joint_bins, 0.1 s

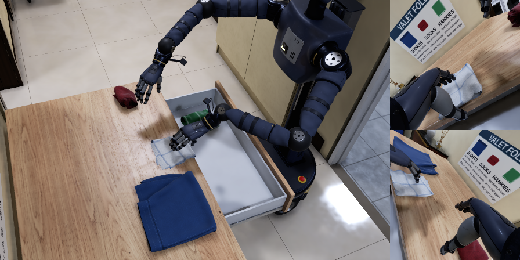R joints 84 29 -93 67 87 -33 0, 723 -97 907, 17 13 -98, 77 60 21, 96, tips 15 -12 123, 21 104 125, 4 106 126, -12 107 122, -28 104 102. L joints 54 34 -71 92 10 -59 69, 667 141 824, 33 0 -94, -94 0 -33, 86, tips 15 4 124, 21 -97 126, 4 -97 125, -12 -98 121, -27 -95 107. Torso joints 652. Base. Camera 1085 1075 2046, -30 -60 -74, -92 38 6

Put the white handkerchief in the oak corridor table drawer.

128 128 128 128 128 128 128 255 128 128 128 128 128 128 128 128 128 128 128 128 128 128 128 127 128 128 127 127 129 129 228 128 128 128 128 128 128 128 128 128 128 128 128 128 128 128 128 128 128 128
